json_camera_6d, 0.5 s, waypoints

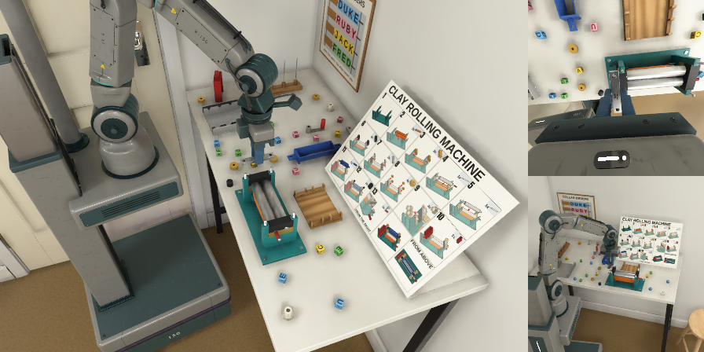R -16 -49 958, 0 69 72, 31 69 -66, 15. Camera 796, 0 -70 -72
{"arm": {"position": [-0.016, -0.049, 0.958], "rotation": [0.951, -0.219, 0.217, 0.308, 0.687, -0.658], "gripper": 0.015}}

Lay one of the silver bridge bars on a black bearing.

{"arm": {"position": [-0.013, -0.029, 0.957], "rotation": [0.945, -0.233, 0.228, 0.326, 0.678, -0.659], "gripper": 0.000}}
